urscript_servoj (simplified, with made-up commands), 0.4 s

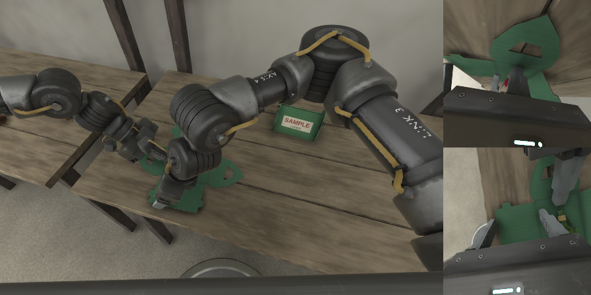R joints 92 -6 -94 118 -66 -22 -46, 352 136 26, 15 46 -88, 97 -24 4, 86. L joints 90 47 -103 114 -44 19 57, 444 144 17, -14 -65 -75, 97 -23 1, 0. Torso joints 606. Base. Head -1 53. Camera 121 -2 494, 60 -1 -80, -2 -100 0
right: servoj([1.6065, -0.1094, -1.6491, 2.0570, -1.1522, -0.3904, -0.8100])
right: rq_move(55)
left: servoj([1.5701, 0.8285, -1.7898, 1.9964, -0.7719, 0.3293, 0.9985])
left: rq_move(255)
set_torso([0.606])
set_base([0.000, 0.000, 0.0000])
set_head([-0.0221, 0.9257])

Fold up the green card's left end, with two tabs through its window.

right: servoj([1.6643, -0.0856, -1.6001, 2.0438, -1.1730, -0.3193, -0.8146])
right: rq_move(57)
left: servoj([1.5600, 0.8177, -1.8002, 1.9834, -0.7775, 0.3203, 0.9931])
left: rq_move(254)
